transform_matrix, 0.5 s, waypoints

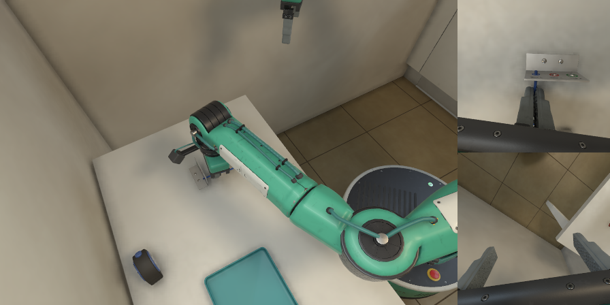R 630 -64 231, 0 0 -100, 0 100 0, 110. L 735 319 30, 6 4 -100, 60 -80 0, 3. Camera 534 663 718, 22 -50 -83, -95 -31 -7
right matrix: -1.000 0.000 -0.002 0.630 0.000 1.000 -0.002 -0.064 0.002 -0.002 -1.000 0.231; gripper: 0.110
left matrix: 0.797 0.602 0.059 0.735 0.600 -0.799 0.041 0.319 0.072 0.003 -0.997 0.030; gripper: 0.003

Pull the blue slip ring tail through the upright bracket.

right matrix: -1.000 0.001 -0.001 0.631 0.001 1.000 -0.001 -0.063 0.001 -0.001 -1.000 0.231
left matrix: 0.802 0.595 0.055 0.744 0.594 -0.804 0.035 0.328 0.065 0.005 -0.998 0.030; gripper: 0.000
